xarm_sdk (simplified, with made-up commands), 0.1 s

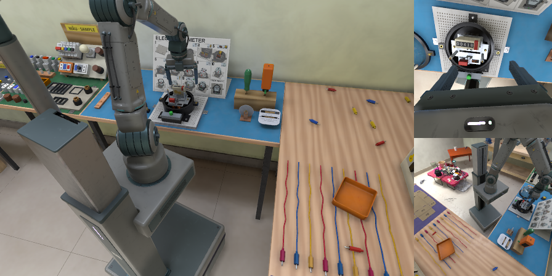R 457 95 170, 0 0 -100, 46 -89 0, 105. Base. Camera -325 -519 824, 58 38 -72, 50 -87 -6
arm.set_servo_cartesian([457.3, 94.8, 170.1, 179.9, 0.0, 27.2])
arm.set_gripper_position(814)
base.move(0.0, 0.0, 0.0)

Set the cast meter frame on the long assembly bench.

arm.set_servo_cartesian([447.0, 130.3, 155.0, 179.9, 0.1, 16.7])
